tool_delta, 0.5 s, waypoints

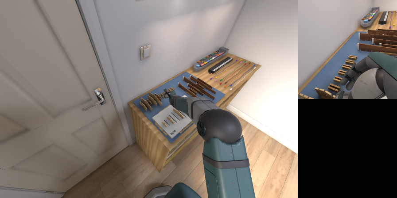R 118 649 602, -58 68 45, 69 12 71, 14, tips 15 32 125, 21 61 125, 4 62 125. Base. Head 52 49. Camera 1562, 0 75 66, 100 0 0

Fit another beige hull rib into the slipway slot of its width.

R503510558503501499501t500500499i500500500m500500500
